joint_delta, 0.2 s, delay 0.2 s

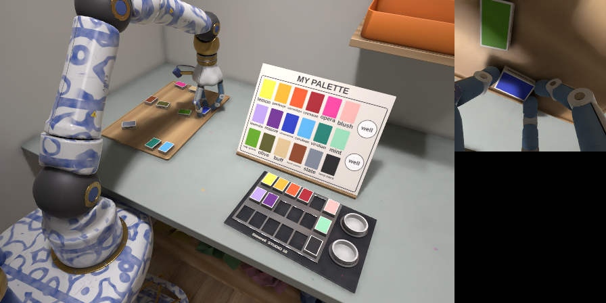R joints -7 32 -19 85 11 64 -7, 572 -53 22, 1 -1 -100, 99 -12 1, 34, tips 0 -47 147, 12 7 147, -12 7 146. Torso joints 372. Base. Camera -199 -407 540, 72 26 -64, 37 -93 4

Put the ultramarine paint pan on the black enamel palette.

R500500500500500500500483t500507499i499497500m502499500
